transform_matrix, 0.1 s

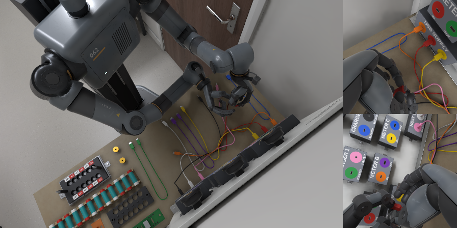R 570 121 135, 95 27 13, 30 -87 -38, 24, tips 17 27 124, 25 67 125, 6 68 124, -13 40 67. L 580 125 137, 5 -69 -72, -42 -67 61, 2, tips 17 -32 107, 25 -55 109, 6 -45 63, -14 -43 56. Base. Camera 587 -229 911, -25 23 -94, 82 56 -8
right matrix: -0.008 0.297 0.955 0.570 -0.403 -0.875 0.269 0.121 0.915 -0.383 0.127 0.135; gripper: 0.024; thumb: 0.017 0.027 0.124; index: 0.025 0.067 0.125; middle: 0.006 0.068 0.124; ring: -0.013 0.040 0.067
left matrix: 0.906 -0.421 0.052 0.580 -0.270 -0.668 -0.693 0.125 0.326 0.614 -0.719 0.137; gripper: 0.002; thumb: 0.017 -0.032 0.107; index: 0.025 -0.055 0.109; middle: 0.006 -0.045 0.063; ring: -0.014 -0.043 0.056
base: 0.000 0.000 0.000

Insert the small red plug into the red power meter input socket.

right matrix: -0.007 0.297 0.955 0.570 -0.403 -0.875 0.269 0.121 0.915 -0.383 0.126 0.135; thumb: 0.016 0.026 0.124; index: 0.025 0.068 0.125
left matrix: 0.906 -0.421 0.052 0.580 -0.271 -0.668 -0.693 0.125 0.326 0.614 -0.719 0.137; gripper: 0.000; thumb: 0.019 -0.039 0.104; index: 0.024 -0.048 0.105; middle: 0.006 -0.045 0.064; ring: -0.013 -0.042 0.057
